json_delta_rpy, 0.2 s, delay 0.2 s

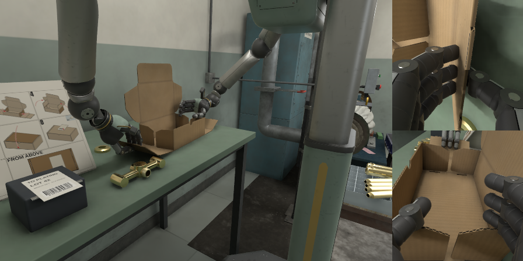R 481 -126 97, -1 99 -14, 97 4 22, 58, tips 0 -39 145, 23 37 146, 0 37 147, -23 36 147. L 448 250 52, 5 -72 -69, -5 69 -72, 0, tips 0 9 144, 23 -6 147, 0 -6 146, -23 -6 147. Base. Camera -156 791 336, 52 -81 -28, -84 -55 2

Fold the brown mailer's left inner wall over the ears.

{"right": {"grip": 0.47, "thumb": {"thumb_x": 0.0, "thumb_y": 0.9, "thumb_z": 0.9}}, "left": {"position": {"x": 1.6, "y": -19.2, "z": 20.2}, "rotation": {"roll": 0.9, "pitch": 0.2, "yaw": 0.1}}}
